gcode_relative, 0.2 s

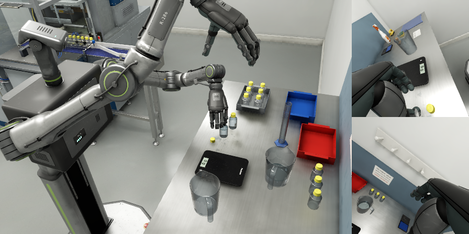R 707 68 682, 0 0 -100, 100 0 0, 114, tips 18 -13 147, 25 124 148, 5 125 149, -15 125 145, -33 123 122. L 554 402 131, -1 1 -100, -37 93 1, 41, tips 18 -28 147, 25 -86 149, 5 -89 148, -15 -89 145, -33 -92 130. Camera 896 -684 1073, -35 70 -62, 92 39 -8

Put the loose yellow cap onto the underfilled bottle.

T2 G91 G1 X-2.1 Y-0.7 Z-27.3 A-0.4 B-0.4 C-1.1 S44.6
T2 M100 (thumb) -0.3 4.2 1.4
T2 M100 (index) 0.0 -1.5 0.5
T2 M100 (little) 0.0 1.6 0.0
